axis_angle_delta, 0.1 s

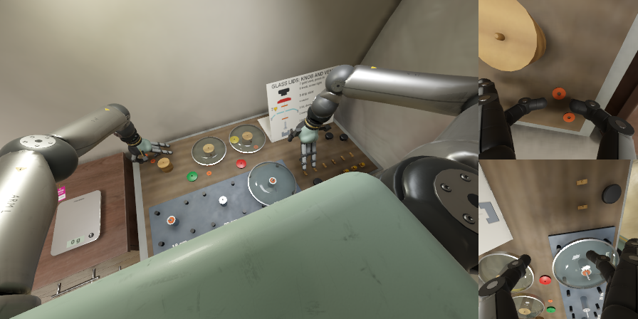R 386 -408 157, 1 9 -100, -100 9 0, 90, tips 0 -54 145, 23 101 130, 0 53 147, -23 103 129. L 674 227 33, 0 0 -100, -16 99 0, 31, tips 0 25 129, 23 -100 132, 0 -24 130, -23 -103 129. Base. Camera 116 -27 732, 47 -20 -86, -38 -92 0

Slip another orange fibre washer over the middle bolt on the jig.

right position: 0.0 0.0 0.0; rotation: 0.02 0.32 0.95 0.2; gripper: 9.0; thumb: 0.0 0.0 0.0; index: 0.0 0.2 -0.1; middle: 0.0 0.0 0.0; ring: 0.0 0.0 0.0
left position: -0.1 0.1 -1.2; gripper: 3.1; thumb: 0.0 0.0 0.0; index: 0.0 -0.4 -0.4; middle: 0.0 0.0 0.0; ring: 0.0 0.0 0.0
base: 0.0 0.0 0.0
